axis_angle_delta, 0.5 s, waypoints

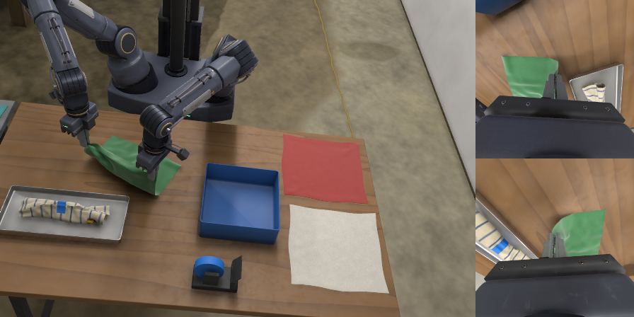R 467 -224 109, 2 7 -100, -90 43 1, 3. L 570 -3 109, -3 -5 -100, 90 -44 -1, 2. Base. Camera 1541 139 1248, -68 7 -73, -3 99 12

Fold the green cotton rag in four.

right position: -2.9 1.0 -1.7; rotation: -0.51 -0.79 0.35 7.2; gripper: 0.1
left position: -4.9 1.9 -1.6; rotation: -0.34 -0.84 0.42 7.1; gripper: 0.0
base: 0.0 0.0 0.0
